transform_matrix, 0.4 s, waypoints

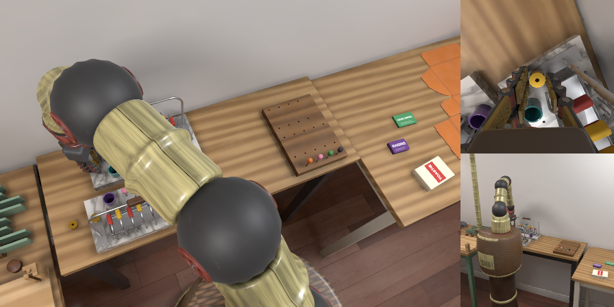R 602 314 31, 6 -2 -100, 93 -37 6, 28. Base. Camera 85 142 1005, 40 -22 -89, -30 -95 10
matrix: 0.371 0.927 0.057 0.602 0.929 -0.370 -0.016 0.314 0.006 0.059 -0.998 0.031; gripper: 0.028
base: 0.000 0.000 0.000

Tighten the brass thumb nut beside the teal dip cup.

matrix: -0.554 0.831 0.053 0.602 0.832 0.555 -0.007 0.314 -0.035 0.041 -0.999 0.031; gripper: 0.039
